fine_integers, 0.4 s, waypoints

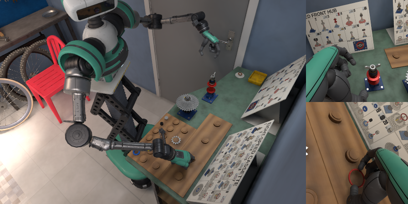R 482 -340 19, 0 1 -100, 96 29 0, 22, tips 17 21 107, 17 72 108, 6 44 65, -10 41 59, -22 41 53. L 525 214 271, -8 -42 -90, -98 19 -1, 40, tips 15 -9 117, 15 -85 118, 6 -43 75, -9 -40 66, -21 -39 60. Base. Camera 567 -792 995, -26 62 -74, 95 28 -10
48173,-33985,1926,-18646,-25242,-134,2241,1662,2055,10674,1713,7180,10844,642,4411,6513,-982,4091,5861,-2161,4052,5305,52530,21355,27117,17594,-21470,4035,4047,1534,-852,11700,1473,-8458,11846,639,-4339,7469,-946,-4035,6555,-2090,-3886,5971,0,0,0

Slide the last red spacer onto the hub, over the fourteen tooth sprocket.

48216,-33975,2766,-18616,-25246,-110,759,1649,2403,10514,1783,6643,10671,641,4489,6393,-982,4153,5720,-2123,4034,5305,52538,21359,27110,17595,-21468,4035,4019,1580,-903,11702,1509,-8410,11798,638,-4337,7459,-947,-4037,6465,-2068,-3880,5975,1,1,0
